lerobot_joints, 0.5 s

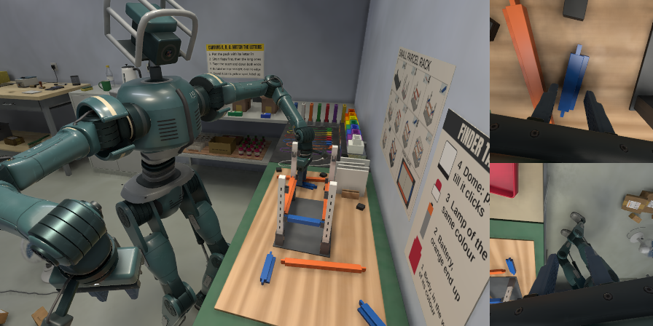R joints 88 69 -81 77 -76 110 -120, 423 -442 238, -27 23 -94, -74 -67 5, 41. L joints 96 75 -126 105 -97 61 -142, 377 406 37, 0 0 -100, 11 -99 0, 41. Torso joints 422. Base. Camera 799 -570 645, -54 72 -45, 81 59 -3
{"right_j1.pos": 88.2, "right_j2.pos": 68.8, "right_j3.pos": -80.8, "right_j4.pos": 76.9, "right_j5.pos": -75.9, "right_j6.pos": 110.3, "right_j7.pos": -119.6, "right_grip.pos": 37, "left_j1.pos": 95.6, "left_j2.pos": 75.3, "left_j3.pos": -125.6, "left_j4.pos": 105.5, "left_j5.pos": -97.4, "left_j6.pos": 60.6, "left_j7.pos": -142.2, "left_grip.pos": 37, "t1.pos": 422.1, "forward.pos": 0.0, "left.pos": 0.0, "turn_left.pos": 0.0}

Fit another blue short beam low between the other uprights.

{"right_j1.pos": 88.3, "right_j2.pos": 68.8, "right_j3.pos": -80.7, "right_j4.pos": 76.9, "right_j5.pos": -75.9, "right_j6.pos": 110.5, "right_j7.pos": -119.5, "right_grip.pos": 37, "left_j1.pos": 91.1, "left_j2.pos": 74.6, "left_j3.pos": -123.2, "left_j4.pos": 104.2, "left_j5.pos": -98.5, "left_j6.pos": 58.9, "left_j7.pos": -141.8, "left_grip.pos": 37, "t1.pos": 420.9, "forward.pos": 0.0, "left.pos": 0.0, "turn_left.pos": 0.0}
